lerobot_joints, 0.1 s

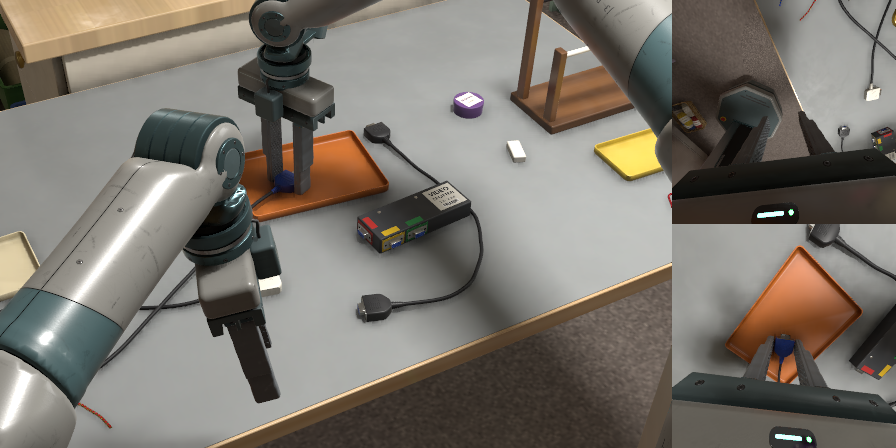R joints -66 134 31 74 122 -58 -66, 665 -516 17, 0 0 -100, -97 24 0, 38. L joints 91 8 -82 99 100 -92 -55, 493 -94 142, -15 -9 -98, 55 -84 0, 54. Torso joints 625. Camera 183 463 860, 29 -70 -65, -92 -39 0
{"right_j1.pos": -66.0, "right_j2.pos": 134.0, "right_j3.pos": 31.2, "right_j4.pos": 73.6, "right_j5.pos": 121.5, "right_j6.pos": -58.3, "right_j7.pos": -66.2, "right_grip.pos": 30, "left_j1.pos": 91.1, "left_j2.pos": 8.0, "left_j3.pos": -82.2, "left_j4.pos": 98.7, "left_j5.pos": 100.4, "left_j6.pos": -92.0, "left_j7.pos": -55.1, "left_grip.pos": 42, "t1.pos": 625.4}

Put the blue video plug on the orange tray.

{"right_j1.pos": -66.1, "right_j2.pos": 134.0, "right_j3.pos": 31.3, "right_j4.pos": 73.5, "right_j5.pos": 121.6, "right_j6.pos": -58.3, "right_j7.pos": -66.2, "right_grip.pos": 44, "left_j1.pos": 91.1, "left_j2.pos": 8.0, "left_j3.pos": -82.2, "left_j4.pos": 98.7, "left_j5.pos": 100.3, "left_j6.pos": -91.9, "left_j7.pos": -55.1, "left_grip.pos": 42, "t1.pos": 625.4}
